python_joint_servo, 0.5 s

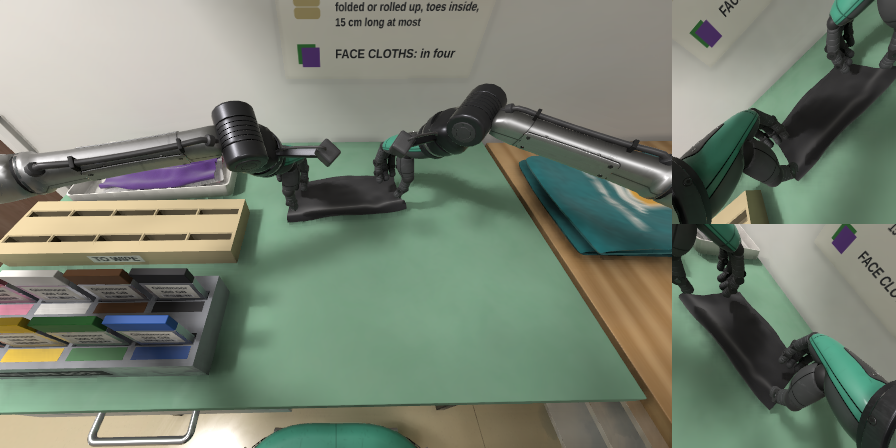R joints 86 48 -79 101 65 -56 27, 590 -111 849, 0 4 -100, 87 49 2, 39, tips 15 20 124, 21 74 126, 4 74 126, -12 75 122, -27 77 110. L joints 95 44 -90 110 50 -67 66, 560 77 848, 2 -3 -100, -99 16 -2, 39, tips 15 -20 124, 21 -74 125, 4 -74 125, -12 -75 121, -27 -77 109. Torso joints 179. Base. Head 0 38. Camera 175 0 1218, 64 0 -77, 0 -100 0
right.servo_j([1.508, 0.844, -1.373, 1.760, 1.142, -0.978, 0.475])
right.gripper.move(0.039)
right.move_thumb(0.015, 0.020, 0.124)
right.move_index(0.021, 0.074, 0.126)
right.move_middle(0.004, 0.074, 0.126)
right.move_ring(-0.012, 0.075, 0.122)
right.move_little(-0.027, 0.077, 0.110)
left.servo_j([1.654, 0.765, -1.574, 1.923, 0.865, -1.170, 1.152])
left.gripper.move(0.039)
left.move_thumb(0.015, -0.020, 0.124)
left.move_index(0.021, -0.074, 0.125)
left.move_middle(0.004, -0.074, 0.125)
left.move_ring(-0.012, -0.075, 0.121)
left.move_little(-0.027, -0.077, 0.109)
torso.move(0.179)
base.move(0.000, 0.000, 0.000)
head.move(0.000, 0.665)

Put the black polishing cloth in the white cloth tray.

right.servo_j([1.439, 0.917, -1.389, 1.887, 0.957, -1.003, 0.739])
right.move_thumb(0.015, 0.021, 0.124)
right.move_middle(0.004, 0.074, 0.125)
right.move_ring(-0.012, 0.074, 0.122)
left.servo_j([1.595, 0.776, -1.596, 1.991, 0.759, -1.224, 1.299])
left.gripper.move(0.040)
left.move_thumb(0.015, -0.019, 0.124)
left.move_index(0.021, -0.075, 0.125)
